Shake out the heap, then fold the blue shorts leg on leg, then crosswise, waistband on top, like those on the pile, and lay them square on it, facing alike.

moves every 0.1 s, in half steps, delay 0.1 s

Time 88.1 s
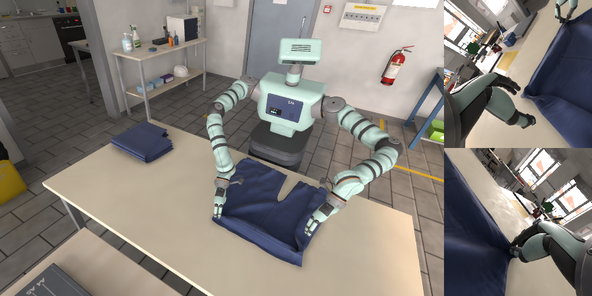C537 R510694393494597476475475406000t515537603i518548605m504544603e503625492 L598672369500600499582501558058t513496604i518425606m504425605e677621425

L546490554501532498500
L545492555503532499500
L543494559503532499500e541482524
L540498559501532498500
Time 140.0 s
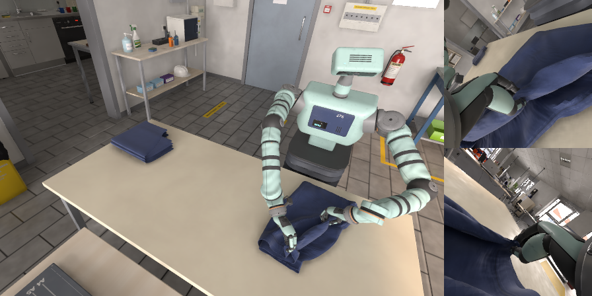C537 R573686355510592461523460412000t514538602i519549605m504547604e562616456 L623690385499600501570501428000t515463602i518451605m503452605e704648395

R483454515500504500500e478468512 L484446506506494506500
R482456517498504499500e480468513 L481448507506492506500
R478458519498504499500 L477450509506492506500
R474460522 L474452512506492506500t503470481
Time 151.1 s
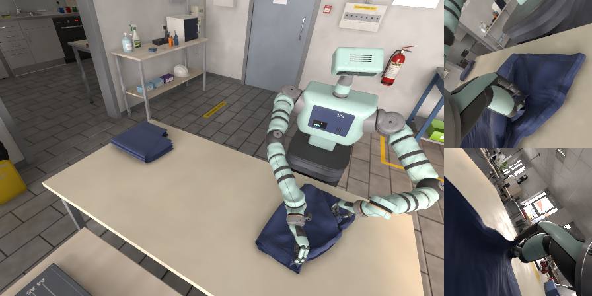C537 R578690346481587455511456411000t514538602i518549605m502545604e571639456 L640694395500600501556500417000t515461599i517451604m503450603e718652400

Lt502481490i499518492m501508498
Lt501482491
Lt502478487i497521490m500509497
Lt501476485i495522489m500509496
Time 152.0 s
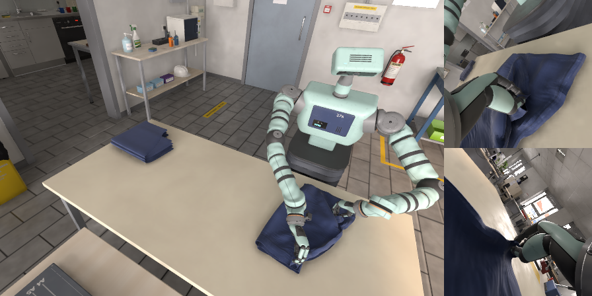C537 R578690346481587455511456411000t514538602i518549605m502545604e571639456 L640694395500600501556500417000t516459600i518451605m503457602e718652400

L502492504502498501500i498526487
L507484504502496504500m501507497
L513474509504492505500i498527486
L522466514506488506500t502474483m501508496
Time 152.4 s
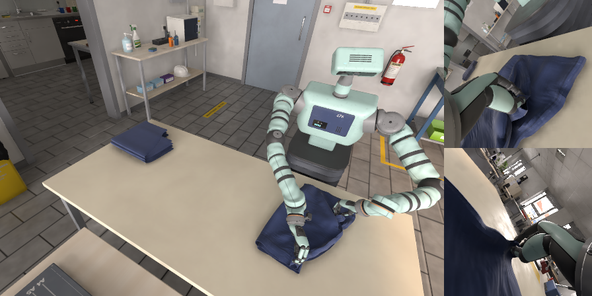C537 R578690346481587455511456411000t514538602i518549605m502545604e571639456 L641691396498600503559503419000t516459601i518451606m503457603e721651401

L530470517507482507500
L536482521509478508500
L540490523509476508500t502474482i498528485
L541492524509476508500t502474482m502506497
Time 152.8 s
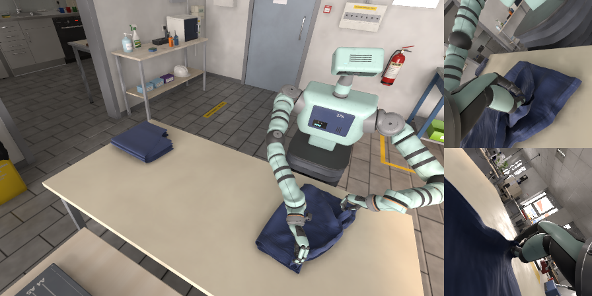C537 R579690346481587455511456411000t514538602i518549605m502545604e571639456 L649687400491599507571512430000t516458601i518450606m502460602e734650406

L540494526509476508500e560504543
L539496528507476507500
L539500532506474509500m501507496
L535504534508474510500
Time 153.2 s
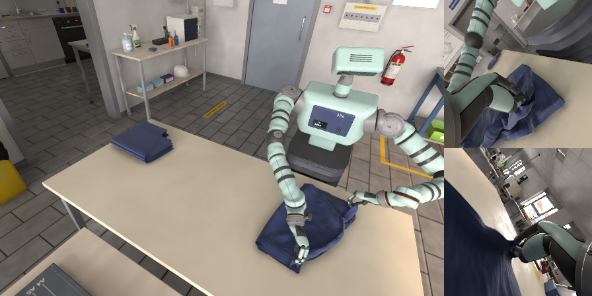C537 R578690346481587455511456411000t514538602i518549605m502545604e572639456 L658687406483598510582520446000t516458601i518450606m504459602e749649417

L532508535508476510500
L529514536505476510500
L523516531503480509500
L517512525505486508500
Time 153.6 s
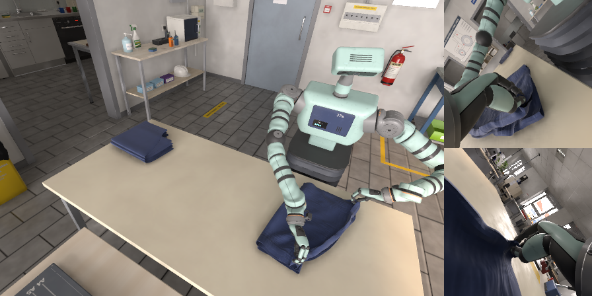C537 R579690346481587455511456411000t514538602i518549605m502545604e572639456 L664690413473596511588529462000t516458601i518450606m504459603e759650431

L510508518502492504500
hold
hold
L499498502500500500500
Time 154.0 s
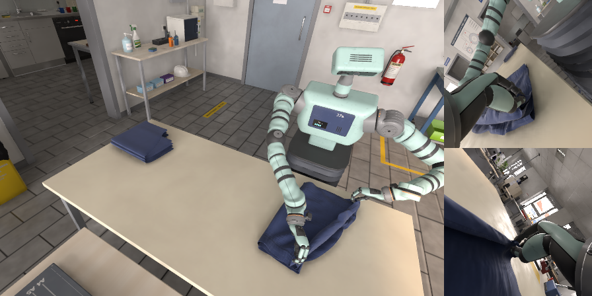C537 R578690346481587455511456411000t514538602i518549605m502545604e572639456 L665692415471595511589531466000t516458601i518450606m504459603e761651434

hold
L501496503
hold
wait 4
R501500506 L498500499499500497500
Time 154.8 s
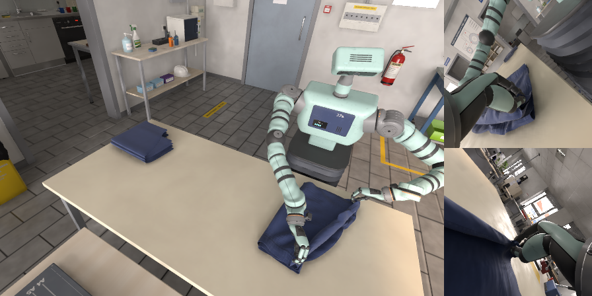C537 R578690346481587455511456411000t514538602i518549605m502545604e572639456 L665692415471595511589531466000t516458601i518450606m504459603e761651434

R503502507 L495504497497500493500
R504502505e509492494 L494504494497498491500
R502502504e511486490 L496504495497498491500t502474483i498528485m500507496
Rt502518490i498483492m502498498 Lt500485491i499519491m500500499
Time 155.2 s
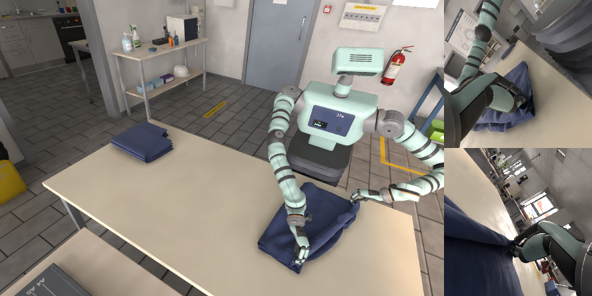C537 R579692346481587455511456411000t514538602i518549605m502545604e573638455 L664693413477597509591525466000t516458601i518450606m504459603e760651431

Rt500496500i499501499m501509501 L499498502t498508501i500501498m500487502
Rt499479502i501513500m500517501 Lt497525503i501487499m500482502
Rt500475503i503515500m501517501 Lt497530504i503484500m500478503
Rt500476502i502515500m501514501 Lt497527502i502484500m500484501
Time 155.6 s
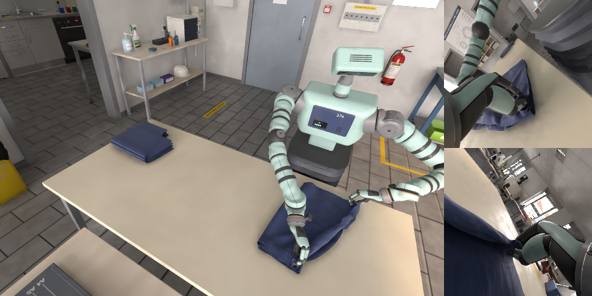C537 R579692346481587455511456411022t513524604i517558605m502559605e573637455 L664693413477597509591524466020t513475604i517442605m504443605e759651431

Rt500489501i501507500m501506500 Lt499512501i501493500m500492501
Rt500497500i500501500 Lt500505500i500499500
hold
Lt500499500
Lt500498500
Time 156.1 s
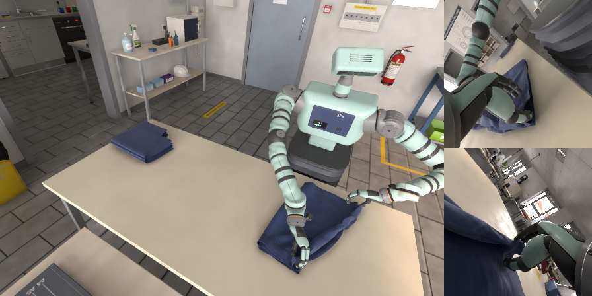C537 R579692346481587455511456411038t513514604i518564605m503565605e573637455 L664693413477597509591524466038t513486604i517436605m504435606e759651431

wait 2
R506492502501498498500t500499500i500502500m500501500 L509492497497502493500t500501500i500499500
R512482500502496494500t500497500i500503500m500503500 L516486489496506488500t500501500
R512466503502496489500t500496500i500504500m500504500 L514472483494510484500
R506450509504498486500t500497500m500502500 L504456479490512482500t500499500i500501500
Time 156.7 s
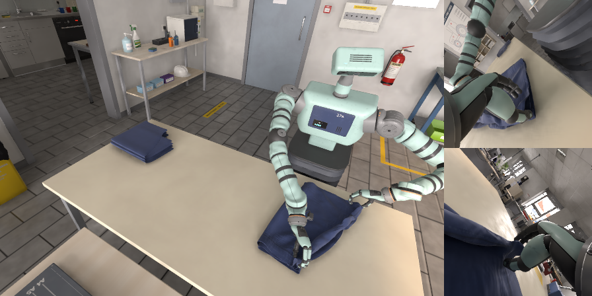C537 R581688345486588456511457410042t513512604i518566605m503567605e572634454 L667691411485599507591516462038t513486604i518435605m504435606e759645427

R496444517507502485500t500497500i500503500m500503500 L488446474491514485500t500495500i500503500m500502499
R490444522509508489500 L476444468495514490500t500498500i500502500
R482456529513512491500t500497500i500503500m500503500 L467456460495512492500t500496500i500502500
R477470533513512491500 L458470454497512493500t501491499i500506499m500504500
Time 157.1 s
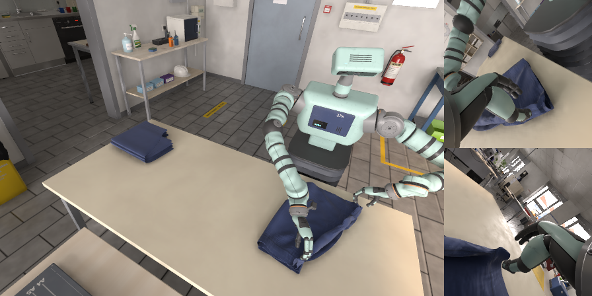C537 R579678349491592462502462407048t513509604i518569605m503570605e563622455 L663680403495600502587505452034t513483604i517437605m504437605e752638414

R473482538513512491500t500498500i500502500m500502500 L450480456498512496500t500499500i500501500m500500501
R470486540514512493500t500498500i500502500 L445486460495510497500t500494499i500505499m500502500
R467490541514512493500t500498500m500502500 L440490464495508497500t499503501i500499501
R465490539513510494500t500498500i500502500 L437492469497506498500t500502501i500500501m500502500
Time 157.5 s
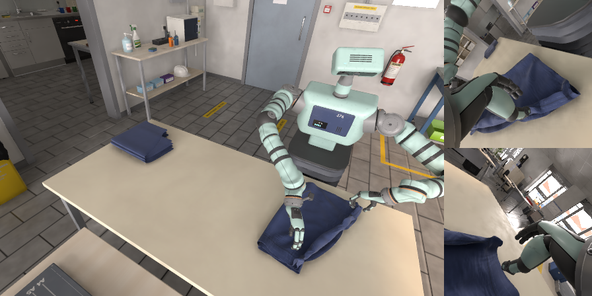C537 R573675357494596473492472404052t513507604i518572605m503572605e556615459 L651678393499600501583502445026t513478604i517441605m504439605e737641403

R465492539513508494500t500498500m500502500 L436494473498506499500t500499500i500501500
R464494541510508495500t500498500i500502500 L436494473498504499500t500501500i500501500
R464494541509508497500 L434494474498502499500m500501500
R465494539512508496500m500501500 L436494478497502501500t500501500
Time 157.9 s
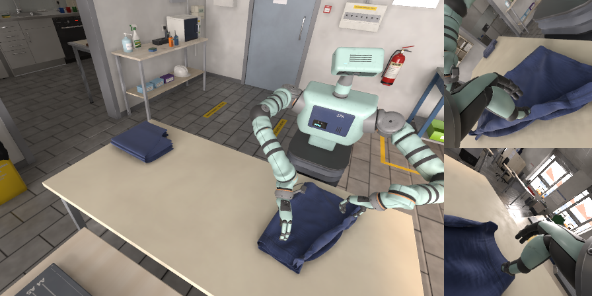C537 R565675366496598481485481403056t513505604i518574605m503573605e549611464 L637677386500600501581500442027t513480604i517441605m504440605e721643397

R471496531509506497500 L449496484
R479496525506502499500 L464496489
R490496515504502500500 L482496495
hold
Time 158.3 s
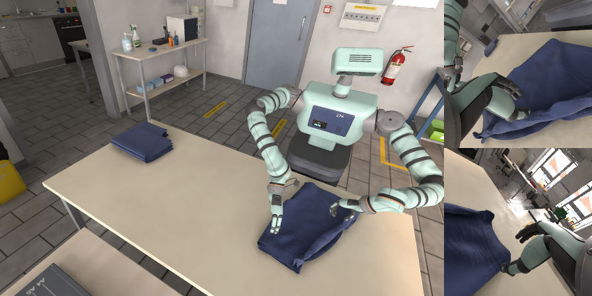C537 R560674371497599486481486403057t512505604i518574605m503574605e546608467 L628677383500600500581500441027t513480604i517441605m504441605e712643394

L501498503500500500500
hold
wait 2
R501498503
R502498501
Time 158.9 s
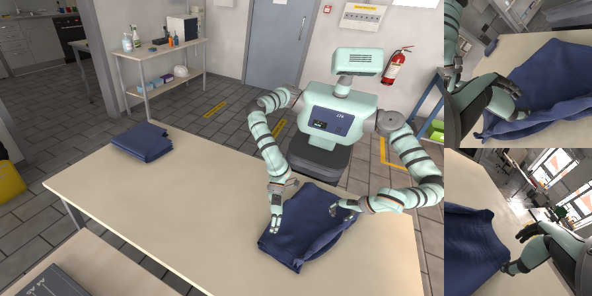C537 R560674371497599487481486403057t512505604i518574605m503574605e546608467 L628677383500600500581500441027t513480604i517441605m504441605e712643394

hold
hold
hold
L487496501t500498500i500502500
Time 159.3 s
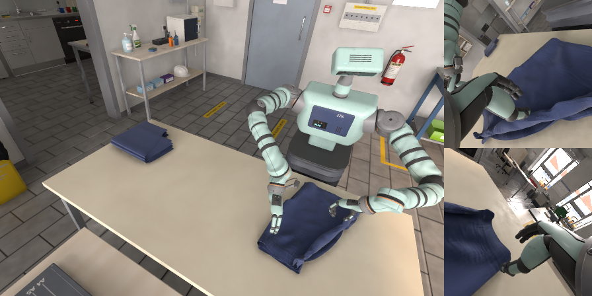C537 R560675370497599487481486403057t512505604i518574605m503574605e546609466 L628677383500600500581500441027t513480604i517441605m504441605e712643394

L474498500t500493499i500505499m500502499
L460502500t500499500i500501500m500501500
L448504500t501492498i500506498m500503499
L444510498t500500501i500501501m500501501
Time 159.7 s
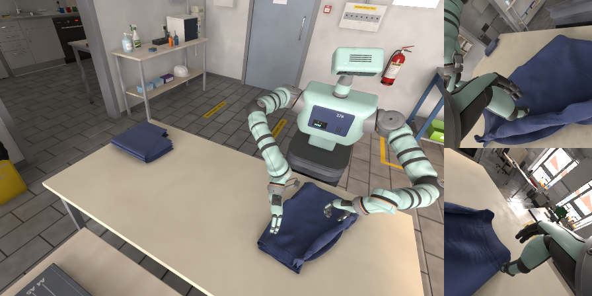C537 R560675370497599487481486403057t512505604i518574605m503574605e546609466 L620678382500600500581500441021t513476604i517444605m504442605e703644394

L447514497t500499500i500501500
L453522496t501491497i500506498m500503499
L460532491t500501500i500501500m500501500
L473542490497502501500t500492498i500506499m500503499
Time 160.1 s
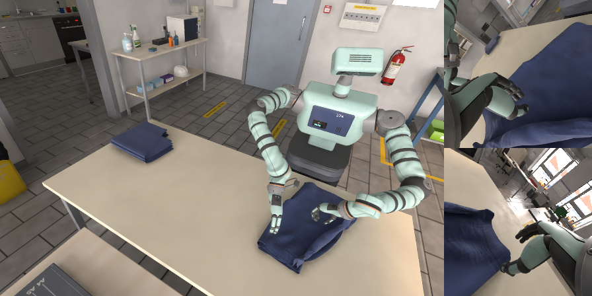C537 R560675370497599487481486403057t512505604i518574605m503574605e546609467 L609684380500600501581500441011t514471602i517449604m504445604e692646395

L487546491497506501500t499505502i500496502m500501501
L496540495499506502500t500498500i500501500m500501500
L499528497500506500500t500505502i500496501
L506512494t500504501
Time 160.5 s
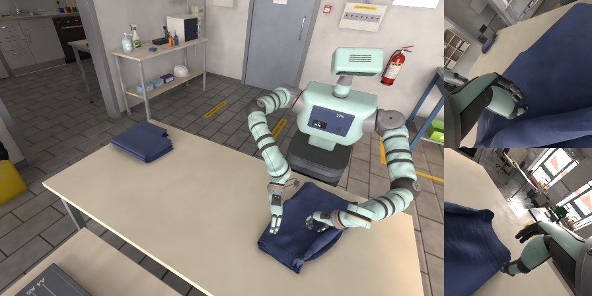C537 R560675370497599487481486403057t512505604i518574605m503574605e546609467 L607693378500600500578500437012t513472604i517448605m504446605e687650397

L515502488
L525498480
L528496475
L530496472
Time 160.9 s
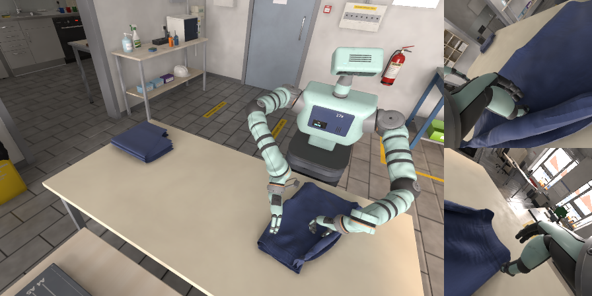C537 R560674370497599487481486403057t512505604i518574605m503574605e546609467 L611694374500600500578500437017t513476604i517446605m504446605e689649396

L533498471
L532498473
L530496472
L530496472
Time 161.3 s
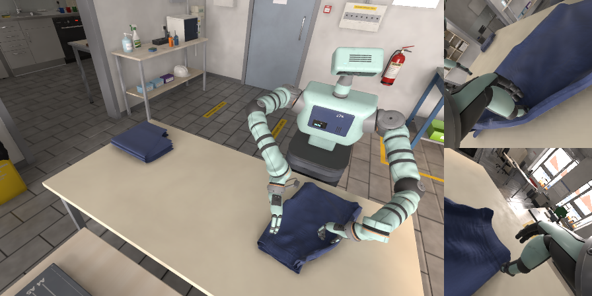C537 R560675370497599487481486403057t512505604i518574605m503574605e546609467 L618694367500600500578500437017t513476604i517446605m504446605e691648395

L530496472
L530494472
L531490475t500502500i500498500m500498500
L525476483497498501500
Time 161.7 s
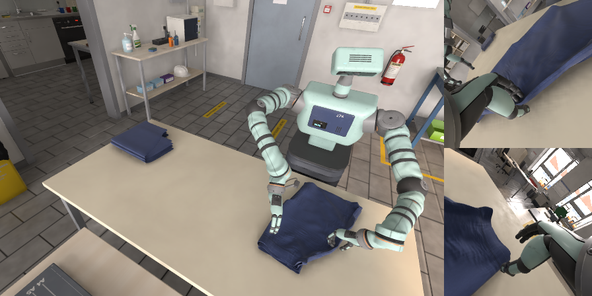C537 R560675370497599487481486403057t512505604i518574605m503574605e546609467 L625693360500600500578500437018t513476604i517445605m504445605e692646394

L517462492498496499500t500503500i500497500m500498500
L512456500500494500500m500498500
L507456504500494500500t500503500i500498500m500498500
L504464505500496500500i500498500m500498500
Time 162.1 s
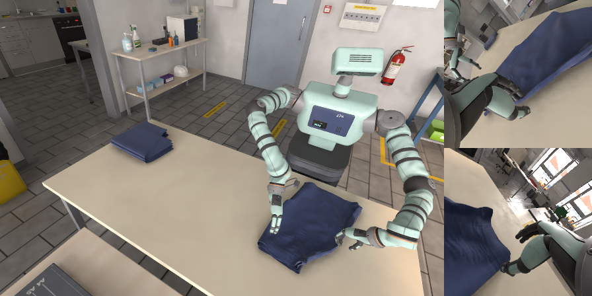C537 R560674370497599487481486403057t512505604i518574605m503574605e546609467 L628685359500600500580500440023t513479604i517443605m504443605e697643393

L503474507500496500500
L501486506
L501494503
L501496503
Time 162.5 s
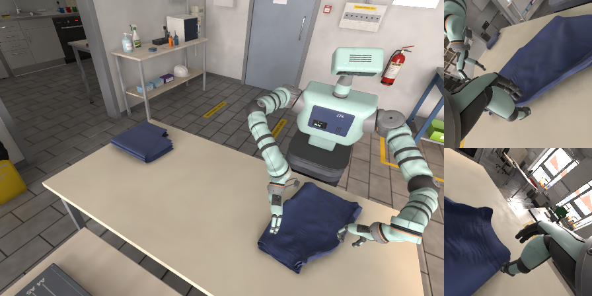C537 R560675370497599487481486403057t512505604i518574605m503574605e546609467 L628682359500600500581500442026t512480604i517441605m504441605e699642393

hold
L499496502t500501500i500499500m500499500
R499496502 L490494501502494501500
R497498501501500498500 L481490500502486501500t500502500i500498500m500497500
R497500498 L469488497501478503500t500503500i500497500m500497500
R498500496503502499500 L461486494502472504500
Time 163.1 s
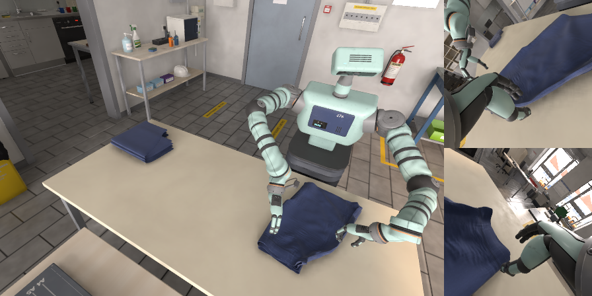C537 R560675370498599487481487403057t512505604i518574605m503574605e547609466 L625681358499600501585501448029t512481604i518440605m504440605e697642393

R498500496506502499500 L457486494502468504500t500504500i500496500m500497500
R499500494504502498500 L457488494500468504500i500498500
R498500496503502499500 L457490494500468504500t500504500i500496500m500496500
R498500496503502499500 L457492494501468503500t500502500i500498500m500498500
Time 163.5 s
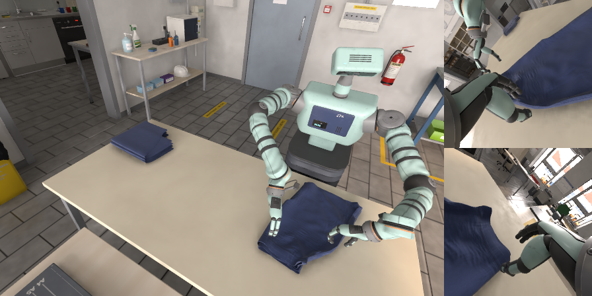C537 R559675368498600490479490403057t512505604i518574605m503574605e549610464 L615679356496600501595504470036t512485604i518436606m504436605e693641393

R498502496503502499500 L458492495499470502500t500504500i500496500m500496500
R498504496503502499500 L459492493499470502500t501502500i500498500m500498500
R498502496503500499500 L458494492499468502500t501504500i500496500m500496500
R498502496503500499500 L459496493499468502500i500498500m500498500
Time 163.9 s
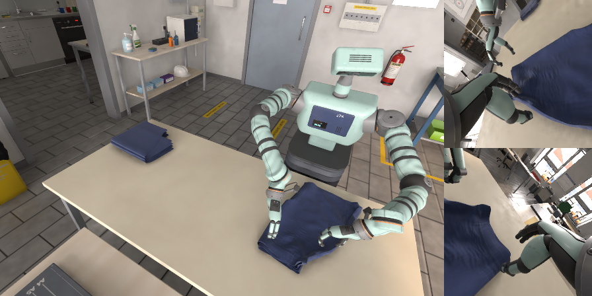C537 R558677366499600493478493403057t512505604i518574605m503574605e552612462 L605678354495600501600505493043t512488604i518433606m504433605e688641393

R498504496503500499500 L460496491500468500500t500504500i500497500m500497500
R498504496503500499500 L459498493500468500500
R498504496503500499500 L460500491498468499500t500503500i500497500m500497500
R499504497503500499500 L460502491498470499500
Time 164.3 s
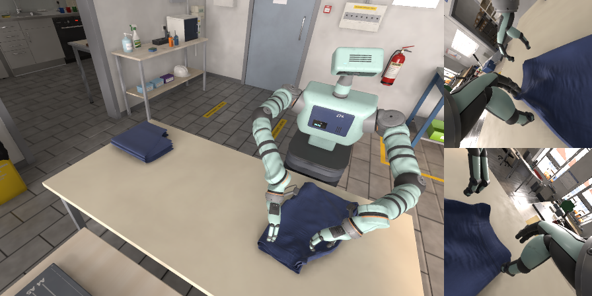C537 R558678365500600496478496402057t512505604i518574605m503574605e554615460 L596679351495600500598505518049t513492604i518430606m504430605e682639394

R499506497503500499500 L460504491499470497500t500502500i500498500m500497500
R499508497 L460504491499468497500t500503500i500498500
R499508497502500501500 L463506491499468497500t500502500m500498500
R499508497503500499500 L465508492500470496500t500502500i500498500
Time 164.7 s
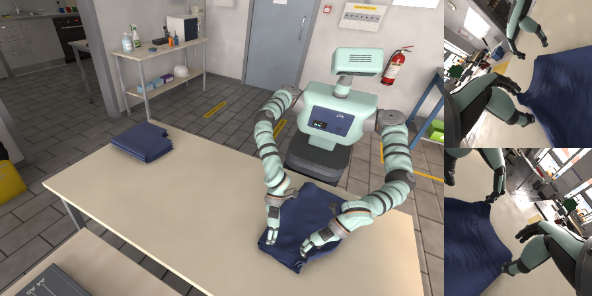C537 R557681363500600498478498402057t513505604i518574605m503574605e557617458 L587680348497600500591503541054t513494604i518427606m504427605e671637396

R500506500503500499500 L471508493500476496500
R501504503 L481504497501482498500
L493500500
R502496504 L501498503498498499500
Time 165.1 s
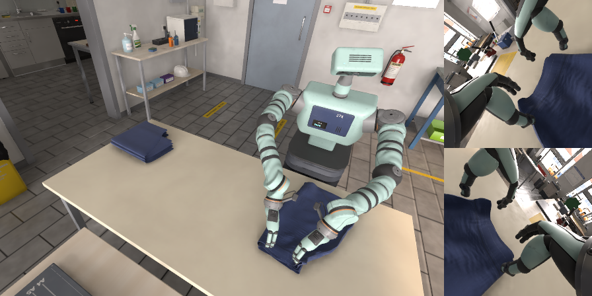C537 R557683362500600500478500402057t513505604i518574605m503574605e559619457 L581682346500600501583500555057t513495604i518426606m504426605e663634399

hold
hold
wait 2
L504496505
R504494505 L506496506
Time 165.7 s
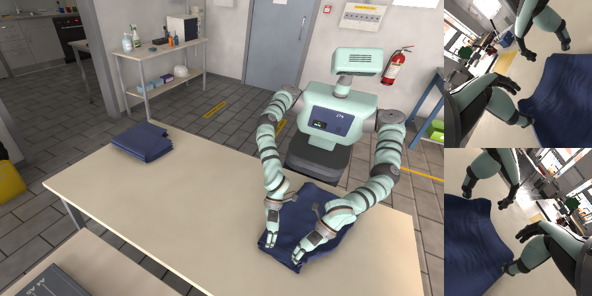C537 R557683362500600499478500402057t513505604i518574605m503574605e559620457 L581683346500600500583500556057t513495604i518426606m504426605e663634399

hold
R503496507 L504496505
hold
hold
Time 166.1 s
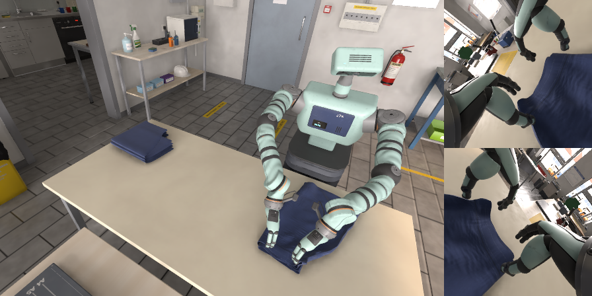C537 R557682362500600499478500402057t513505604i518574605m503574605e559619457 L582683347500600500583500556057t513495604i518426606m504426605e663635399

R501504506 L502504504
R504512505 L502512504
R504522505 L501520506
R503530507502502501500 L500528507t500499500i500499500
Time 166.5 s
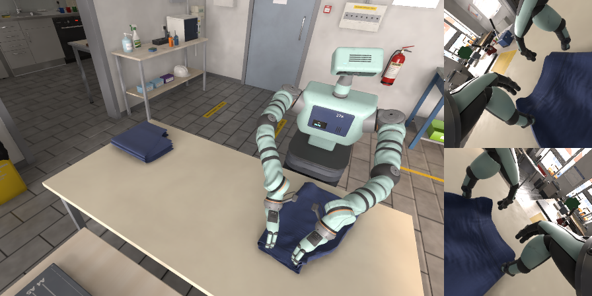C537 R557685362500600499478500402057t513505604i518574605m503574605e560621457 L582685346500600500583500556057t513495604i518426606m504426605e662636400

R503532507 L501532506500498500500i500501500
R503530507 L501530506
R503524507 L503522507
R503516507 L504514505
